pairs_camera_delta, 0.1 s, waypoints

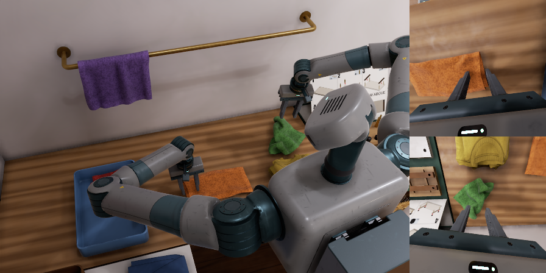R 356 -93 1613, -4 58 82, -100 4 -8, 46. L -59 214 1535, 9 67 74, -96 25 -11, 48. Base. Camera 2099, 0 -68 -73

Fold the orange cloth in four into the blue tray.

R: position x=+0 y=+0 z=+0 rotation rx=+0.2 ry=+0.3 rz=-0.1 | L: position x=-1 y=+2 z=+2 | base forward=+0 left=+0 turn_left=+0.0
